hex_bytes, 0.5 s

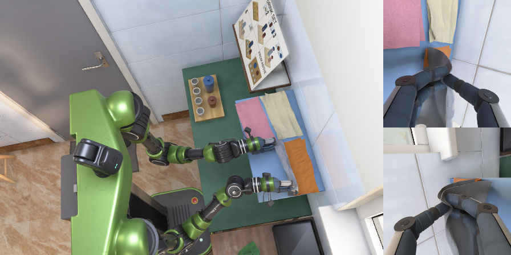R 229 1367 298, 85 52 3, -52 85 -2, 0, tips 0 -4 141, 12 6 144, -12 8 144. L 177 1374 484, 79 58 19, 57 -81 13, 0, tips 0 3 141, 12 -8 145, -12 -7 144. Base. Camera 1825, -12 91 39, 99 13 0

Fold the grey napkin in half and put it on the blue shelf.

8349507917847FC804FFF80080080080080080080080080080A71E7DF800800800FFF800800800800800800800800800800800800
